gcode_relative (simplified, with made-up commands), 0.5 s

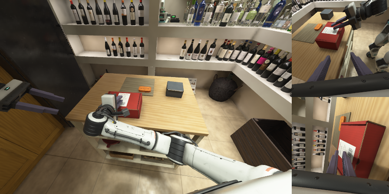R 584 26 120, 86 -27 -43, -41 12 -90, 14. L 551 302 173, 2 -77 -64, -100 -3 0, 70. Base. Head -14 42. Camera 151 -19 503, 72 -18 -67, -24 -97 0

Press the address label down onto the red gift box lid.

T1 G91 G1 X13.5 Y-41.5 Z22.3 A-1.6 B4.1 C15.7 S54.1
